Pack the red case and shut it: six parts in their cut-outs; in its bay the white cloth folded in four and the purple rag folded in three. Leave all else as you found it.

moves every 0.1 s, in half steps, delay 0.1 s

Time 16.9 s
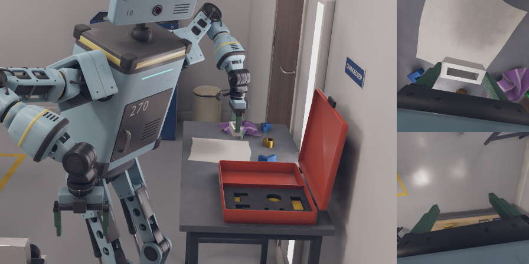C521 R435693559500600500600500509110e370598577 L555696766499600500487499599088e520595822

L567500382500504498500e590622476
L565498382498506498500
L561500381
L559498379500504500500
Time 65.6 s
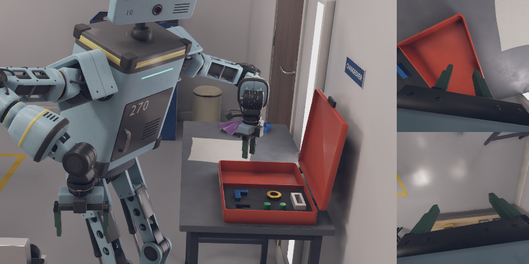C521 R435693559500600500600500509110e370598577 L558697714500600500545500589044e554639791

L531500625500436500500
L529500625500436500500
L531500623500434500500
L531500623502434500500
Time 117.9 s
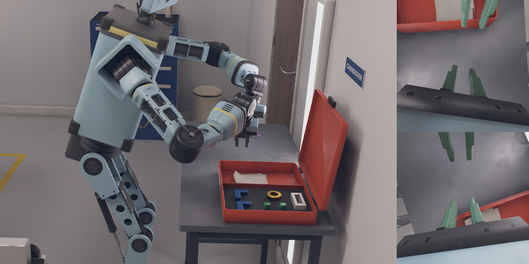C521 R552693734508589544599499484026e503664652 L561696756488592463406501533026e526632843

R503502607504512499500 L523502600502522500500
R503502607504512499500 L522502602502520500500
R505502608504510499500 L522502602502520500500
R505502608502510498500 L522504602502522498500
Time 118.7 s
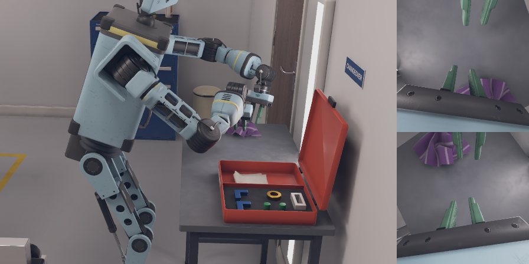C521 R554694784518587546594500465026e514669690 L571697804478593472423501563026e519631860

R503502607502510498500 L524502602502522498500
R505500608504510499500 L524502602502522498500
R505502608504512499500 L524502602502522498500
R503502583502510498500 L518502577500518500500
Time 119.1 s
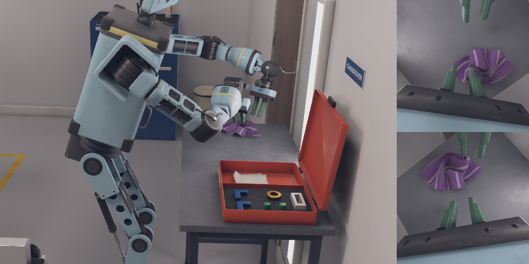C521 R554694805521586547591500459026e515666712 L576697823475594476432500574026e518630863

R501500538 L507500535500508500500
L501500506
R501500494502500500500
hold
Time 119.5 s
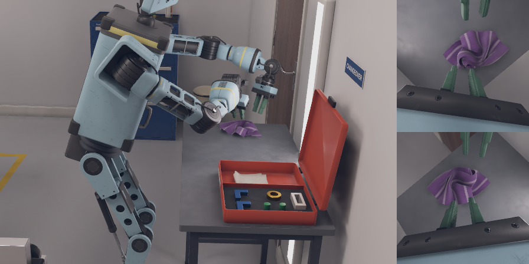C521 R555694813523585546590500456026e514664716 L577697831473594478437500577026e518630862

R503518506500500500536 L501516490502514498504
R510550517 L504542474503540496500
R511570522e493500519 L503560460503560496500
R512566518e496496518 L504564458503564494500
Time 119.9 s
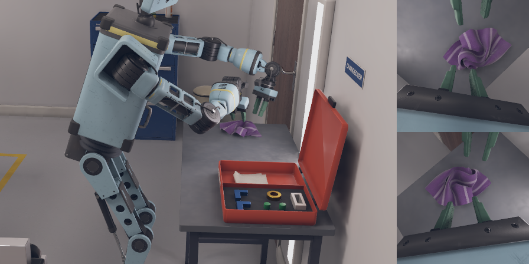C521 R556702815523586546590500456056e513665719 L577703827471594484453500588030e522633854

R509550511 L503560464501556494500
R501540504 L502554474501542496500
R500530502 L502548484500526498500
R500526500 L501542494500512498500
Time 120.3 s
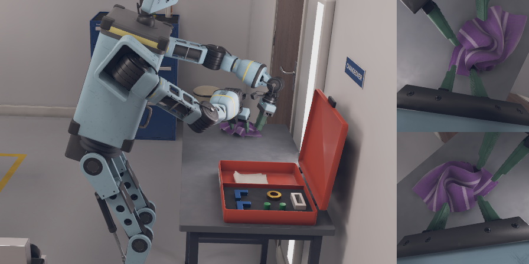C521 R557712818523585547590500456062e511666721 L578715820470595496489500599030e524639843

R500520500 L500530498
R498510500
hold
hold
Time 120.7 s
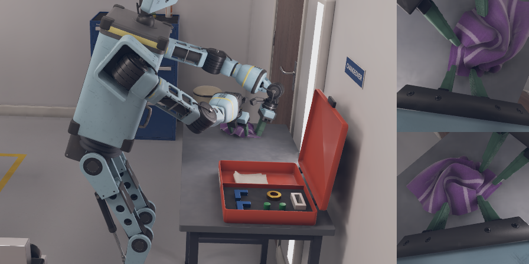C521 R557715818523585547590500456062e511666722 L578719820471596497492500600030e524641841

hold
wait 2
R506498501
hold
hold
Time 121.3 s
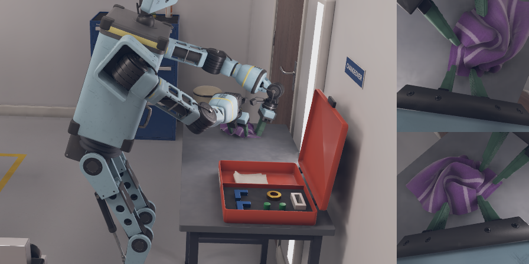C521 R557715817523585547590500456062e511666722 L578719820471596498492500600030e524641841

hold
R500500500500500500460 L500508502500498500490
R500500500500500500460 L500508502500498500490
R502500500500500500460 L500508500500500500490
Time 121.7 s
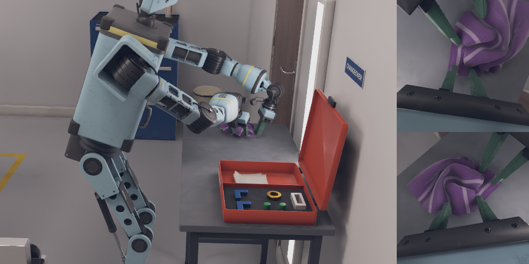C521 R557715817523585547590500456035e511666722 L578719820471596498492500600021e524641841

R502500500500500500490 L498508500500500500490
R502500500500500500490 L498508500500500502490
R502500500500500500469 L498508502500500502494
L498508502500500500495
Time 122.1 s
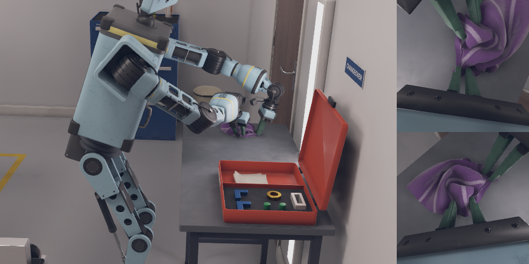C521 R557715817523585547590500456014e511666722 L578719820470595498492500600003e525641841

L498508502
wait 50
R500502502
hold
hold
R500502500
hold
R500498498 L498502500500498500500
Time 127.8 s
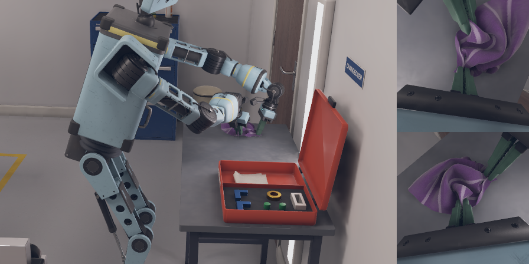C521 R557715818523585547590500456003e511666722 L578719820471596498492500600003e524641841

R495474491498504502500 L499478496500494502500
R490448484495508503500 L501448490500490502500
R486436482494510503500 L504428486500490500500
R486442482494510503500 L502432486500490500500
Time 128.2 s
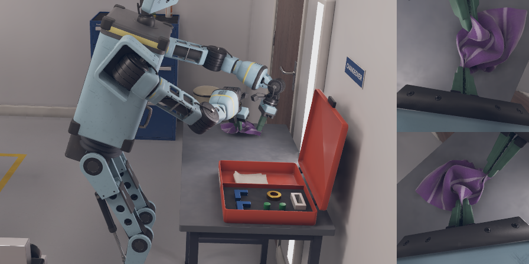C521 R555706815524587543587500451003e513665719 L579710818471596496487500599003e525636845

R493464489 L501460492
R499488496500502502500 L500488498
hold
hold
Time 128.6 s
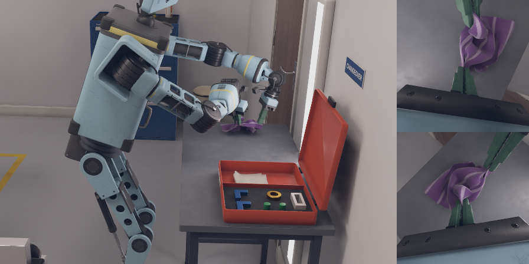C521 R554701813524588541586500449003e514664718 L579705817471595495484500599003e525633846

R498498498498498500500 L500496500500496500500
R491476475496492501500 L499474496498478498500
R485454449492484501500 L499452492496460497500
R489444436492482503500 L499442490496452497500
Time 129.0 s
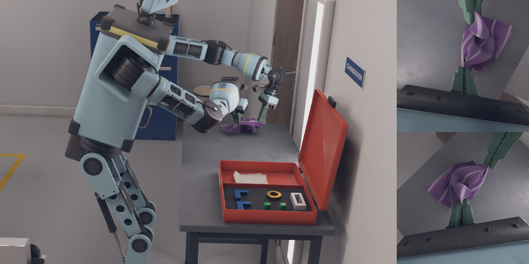C521 R553696808522589540589499454003e517662713 L579699816473596489469502595003e524631851

R495444431492482503500 L502444486498454500500
R506444426492484503500 L508442483498456500500e495468520
R515444421492486503500 L513440478498456500495
R525442419494488503500 L518440472498460502500
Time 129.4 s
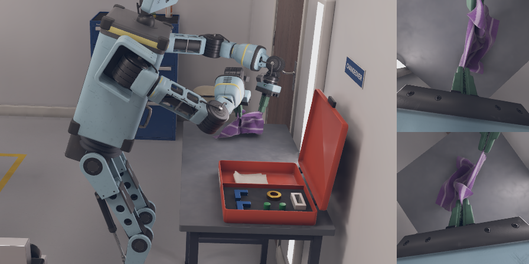C521 R554683792517591537594497465003e522657701 L580686812479596480439503579002e522624856

R532444418495492503500e515476448 L520444468497464504500
R534446418495494505500 L524444469500464502500
R537448418495494505500 L524442469500464502500
R541444421495496503500 L519442466500466502500
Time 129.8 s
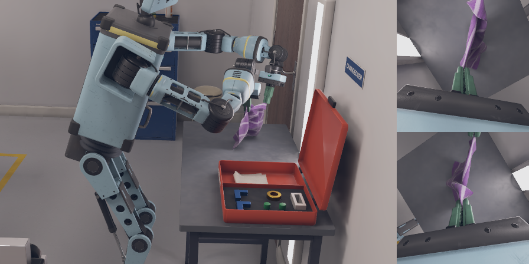C521 R563670773513593536596498471003e525651689 L585672803483595472418502557002e524619853

R541446421495496503500 L517444468500466502500
R543446421495496503500 L515444468500466502500
R547448422495496503500 L514446470500466502500
R549448422495494503500 L512446469502464502500
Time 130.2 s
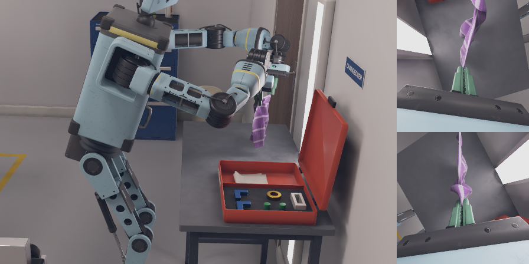C521 R571659759510593535597499474003e527642681 L587662795488594467408501539002e525614850

R547452424495496503500 L510450473502466502500
R529470448 L508468489502480500500
R512490473 L507490507504492501500
hold
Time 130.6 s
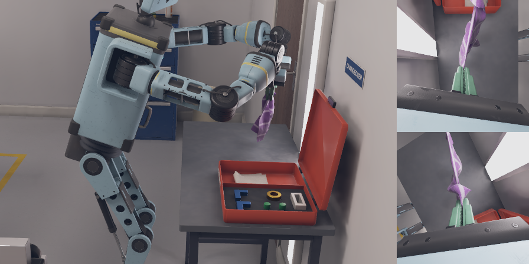C521 R577652750508593535597500477003e528637678 L587654789491593465403500524002e526611848

hold
hold
hold
hold
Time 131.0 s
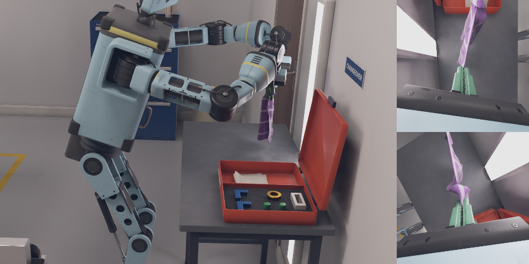C521 R577652750508593535597500477003e528637678 L587654789491593464403500524002e526611848

hold
hold
L505504519
hold
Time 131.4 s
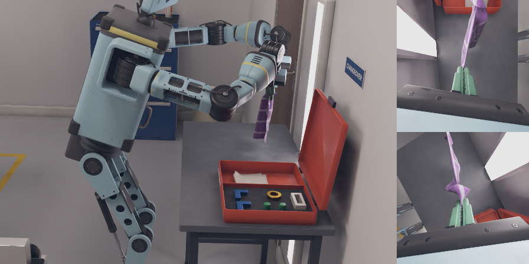C521 R577652750508593535597500477003e528637678 L587654789491593464403500524002e526611848

hold
hold
hold
hold
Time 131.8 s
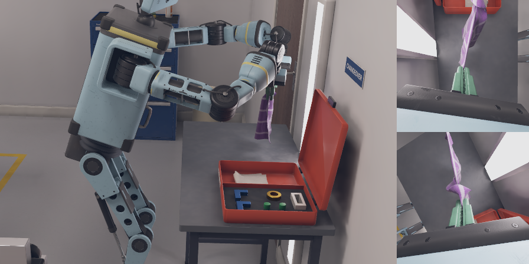C521 R577652750508593535597500477003e528637678 L587654789491593464403500524002e526611848

hold
hold
hold
hold
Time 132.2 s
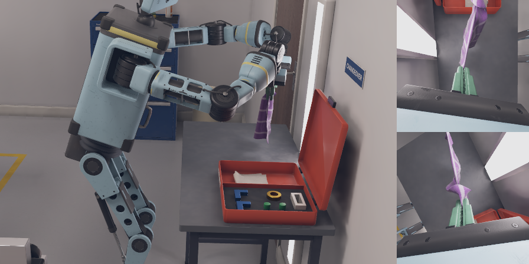C521 R577652750508593535597500477003e528637678 L587654789491593464403500524002e526611848

hold
hold
hold
hold
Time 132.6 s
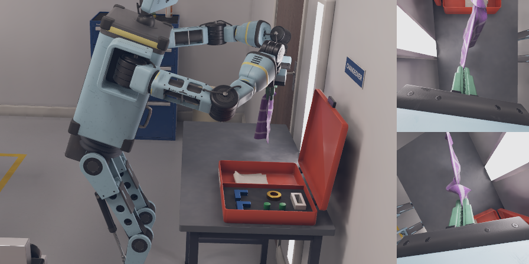C521 R577652750508593535597500477003e528637678 L587654789491593464403500524002e526611848

hold
hold
hold
hold
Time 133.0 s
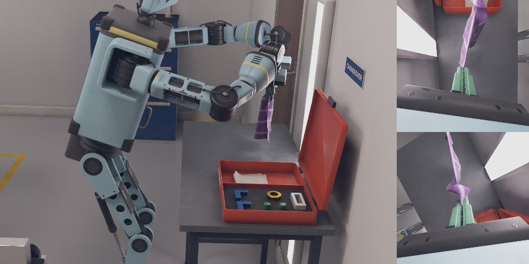C521 R577652750508593535597500477003e528637678 L587654789491593464403500524002e526611848

hold
hold
hold
hold
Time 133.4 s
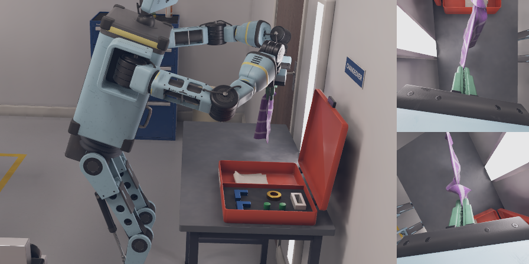C521 R577652750508593535597500477003e528637678 L587654789491593464403500524002e526611848

hold
hold
hold
hold
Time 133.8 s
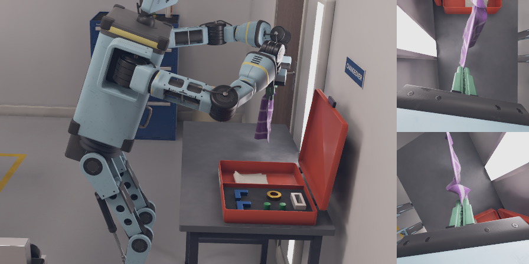C521 R577652750508593535597500477003e528637678 L587654789491593464403500524002e526611848

R502504486496502501509
hold
R500500498498500500500
hold
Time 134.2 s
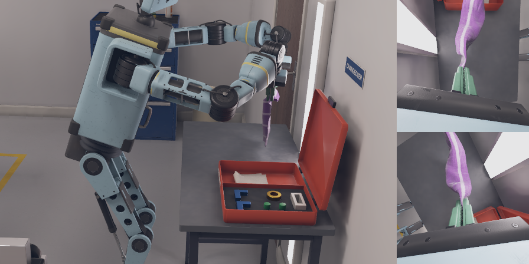C521 R577652748508594533597500477003e528636677 L588655792492594466403500523002e526610848

hold
hold
hold
hold
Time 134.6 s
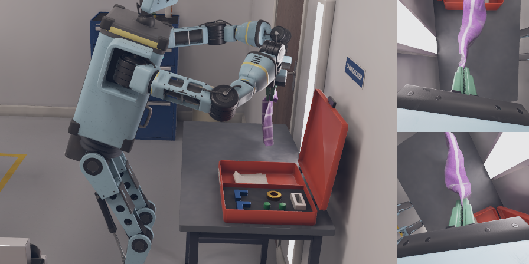C521 R577652749508594533597500477003e528636677 L588655792492594467403500524002e526610848

hold
hold
hold
hold
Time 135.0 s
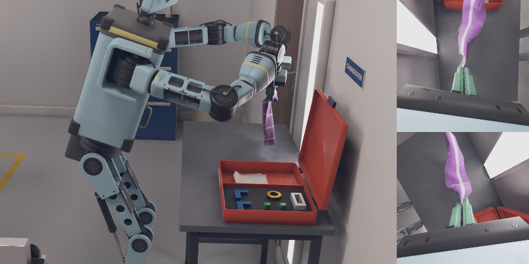C521 R577652749508594533597500477003e528636677 L588655792492594467403500524002e526610848

hold
hold
hold
hold
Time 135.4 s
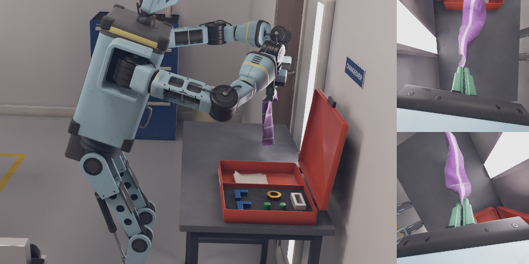C521 R577652749508594533597500477003e528636677 L588655792492594467403500524002e526610848

hold
hold
hold
hold
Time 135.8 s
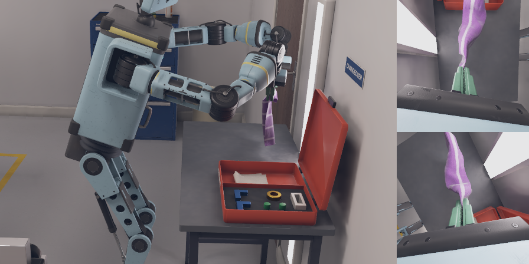C521 R577652749508594533597500477003e528636677 L588655792492594467403500524002e526610848

hold
hold
hold
hold
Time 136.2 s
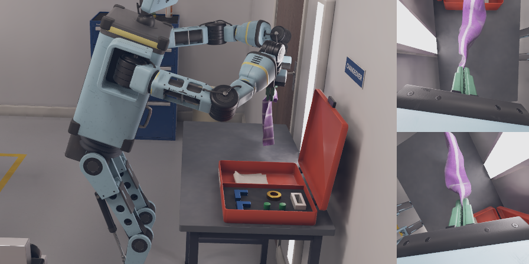C521 R577652749508594533597500477003e528636677 L588655792492594467403500524002e526610848

hold
hold
hold
hold
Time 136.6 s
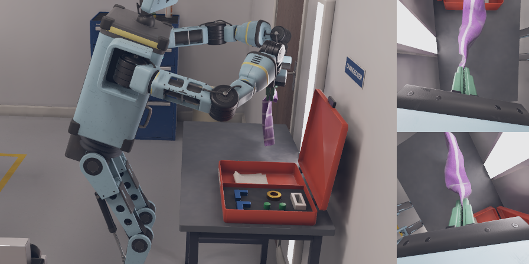C521 R577652749508594533597500477003e528636677 L588655792492594467403500524002e526610848

R519534482498500498500 L524534505501500496500
R530568470499500496500 L541568512499500494500
R507586479497500490500e478554473 L516586514497500490500
R470580498497500481500e468564467 L477580517497498481500
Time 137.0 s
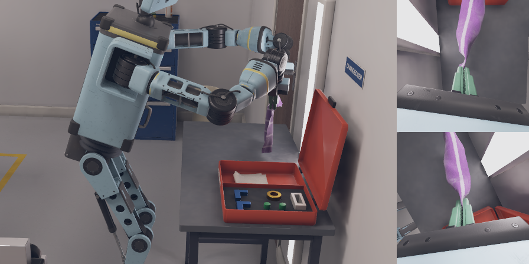C521 R581664745512594532597496477003e526643674 L593667793496594466403504524002e526616848

R442574512495500479500 L447574521495498479500
R433568517495500479500 L433570519493500479500
R433570517495498479500 L433570515493500479500e448526584
R435568515495498481500 L434568513495500481500
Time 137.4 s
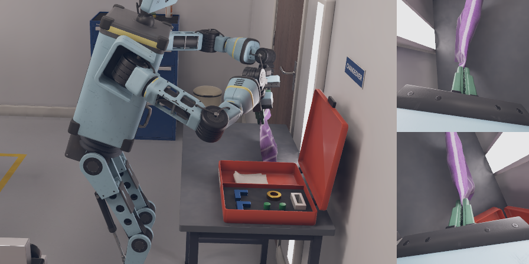C521 R568680748527592529595479477003e518655667 L580683798512592462405521522002e515624868

R433566515495500481500 L433566515495500481500
R431564517495500481500 L431566517495500481500
R429564518495500481500 L429566516495500481500
R429562518497500481500 L431562517497500481500
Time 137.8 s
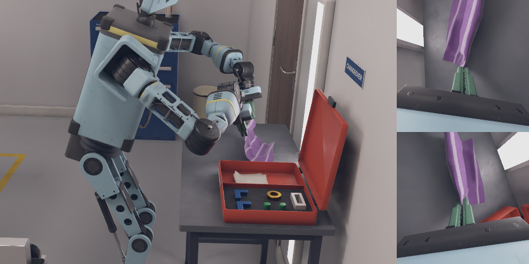C521 R553694751540588525591464478003e510665664 L565697801525588459409536521002e503630881

R431556517496498483500 L433556517496500483500
R435546515496498487500 L435546515496502487500
R437538516497500490500 L437538516497500490500
R437534518499500492500e491516509 L439534516497500492500
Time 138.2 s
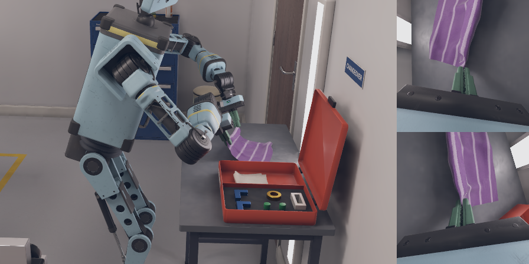C521 R539705754550584523587455479003e503673666 L551707804534584457413545521002e492635889

R439528518499500494500e537468509 L442530514499500492500
R445524517499500494500e576424521 L444526512499500494500
R446524513499500496500e589406545 L446526513499500494500
R442528512497500495500e583408570 L444528514499500494500
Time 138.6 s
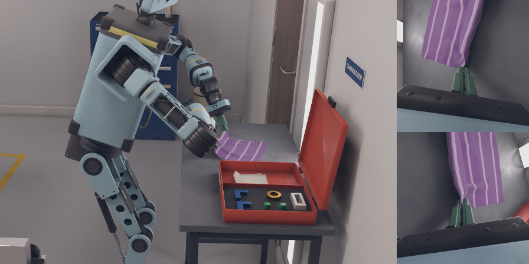C521 R526711758554581523584450480003e516661671 L538713807538581456416550520002e482638894

R457522506e556436564 L456520512499500496500
Re522470531 L479508505
L496502499
R500500498500500500500
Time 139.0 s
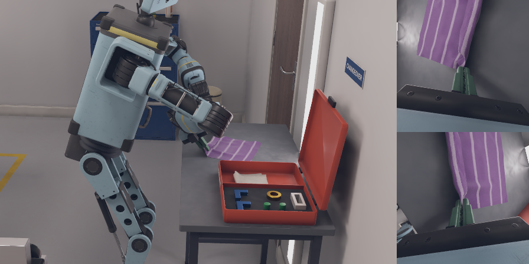C521 R520714759555580522583448480003e523653679 L532716809539580455417552520002e478639895

hold
L500500502500500498500
R500500502
hold
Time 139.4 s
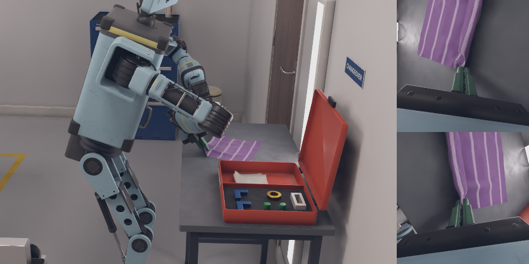C521 R520714759555580522583448480003e523653679 L532716809540580455417552520002e477639895

hold
hold
R500500502500500500523 L500500500500500500524
hold
hold
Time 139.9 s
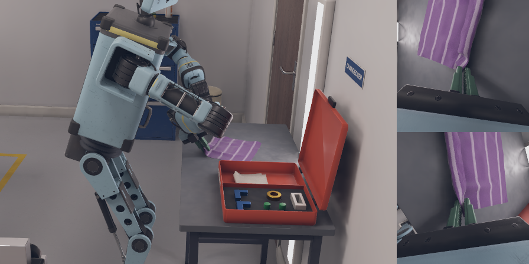C521 R520714759555580522583448480023e523653679 L532716809540580455417552520020e477639895

hold
R496496499 L498498500
R488482502 L488484502500500502500
R481464507501500504500 L479466503501500504500
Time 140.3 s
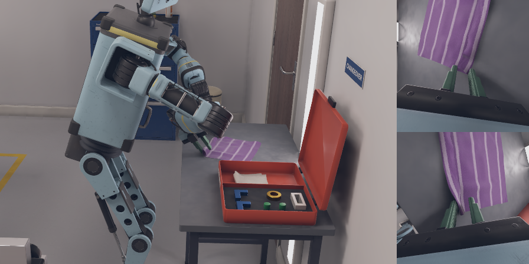C521 R519712759555580522583448480026e523653680 L531715809539580455417552520026e477638896

R488450513502502512500 L486452496505498511500
R507446511501502522500 L500446488509498521500
R531448508502502531500 L519446476512498530500e566472477
R550452507503502535500 L538452473513500534500
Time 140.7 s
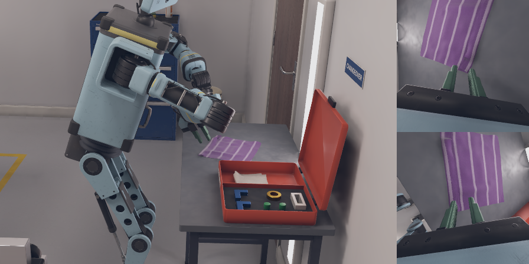C521 R520701762543588522590461479026e525646678 L531703807528587461410539521026e483633895

R565460499505502535500 L556460471513500534500
R574468492506502533500 L569468471510500532500
R583480483506502529500 L578478474508500527500
R588488480507500525500 L586486477507500525500
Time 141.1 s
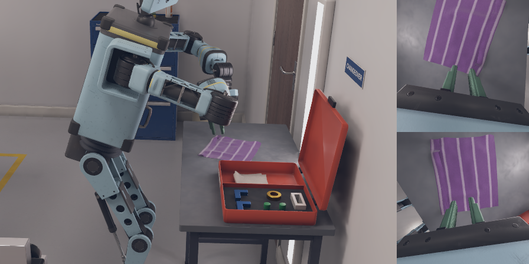C521 R535694760520595525596485477026e526638669 L545696801507595468404515523026e501629883

R588492478507500523500 L588492478505500523500
R580494479505500519500 L580492479503500519500
R546498486503500510500e502490498 L546496488503500510500
L514498498
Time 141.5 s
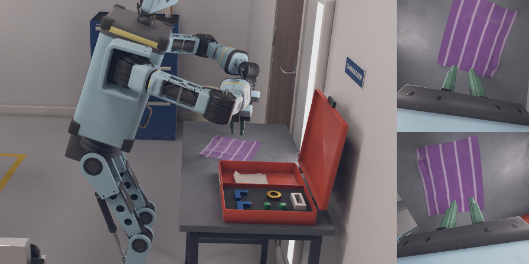C521 R551692756507596529597500477026e525635666 L561695796493595471403500524026e514630870

R498498502500500500500
hold
hold
hold
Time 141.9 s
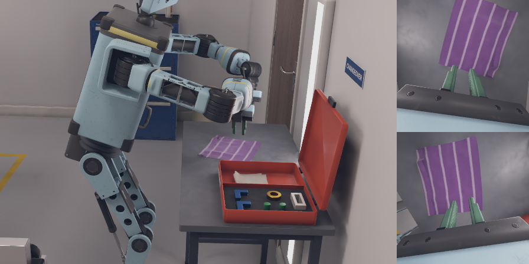C521 R551692757507595529597500477026e525635666 L561695797494595471403501524026e513630870

hold
R498502498
L500500500
hold
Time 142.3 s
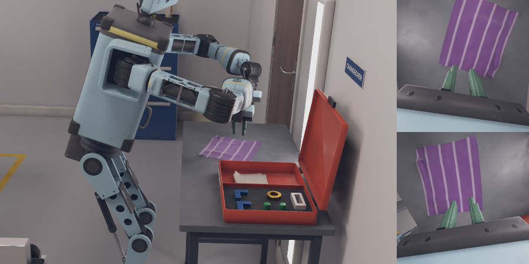C521 R551692756507596529597500477026e525635666 L561695797494596471403501524026e513630870

hold
R489536492500506500524 L497536494500506502524
R476570487500512500500 L493574489500510502500e509528479
R468586483500512500500 L492592487500512500500
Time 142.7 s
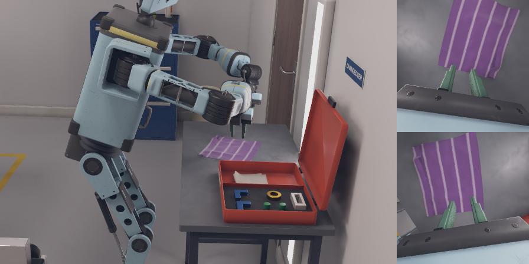C521 R548700755508596528596500472047e524639665 L560703796491595471404499528046e514633868

R472578484500512500500 L496580487500512498500
R481564489 L495564491500510500500
R491546495500504500500 L498542498
R496534497 L502530500
